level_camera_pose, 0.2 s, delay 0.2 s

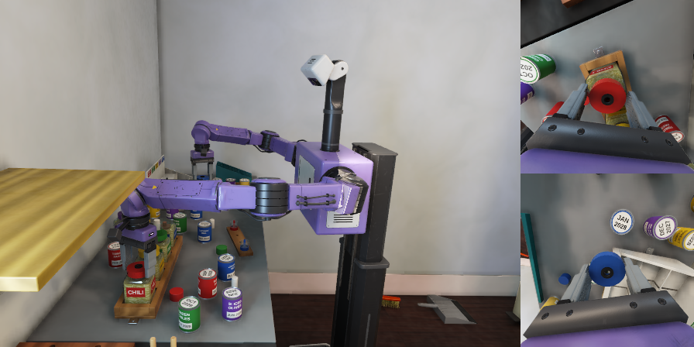R -242 463 1615, 1 100 0, -91 1 -40, 58. L -303 510 891, 0 100 0, -89 0 45, 69. Base. Camera 627, 1 26 97, 100 -4 0
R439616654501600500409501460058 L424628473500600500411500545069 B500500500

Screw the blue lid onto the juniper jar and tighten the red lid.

R439616654501600500409501460048 L424627473499600500407500463052
